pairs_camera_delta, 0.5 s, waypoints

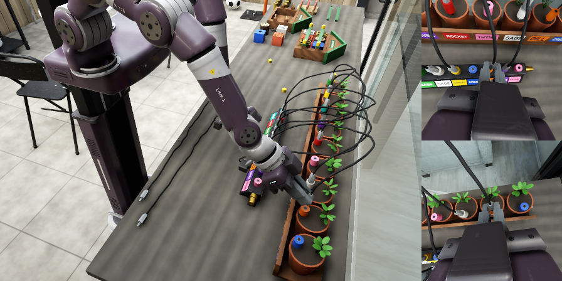R 221 131 704, 67 68 31, -33 64 -69, 13. L 160 22 909, 60 78 19, -55 57 -61, 13. Base. Camera 742, 0 -73 -69

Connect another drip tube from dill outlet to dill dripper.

R: position x=+1 y=+14 z=+20 grip=-13 | L: position x=+2 y=+16 z=+15 grip=-13 | base forward=+0 left=+0 turn_left=+0.0
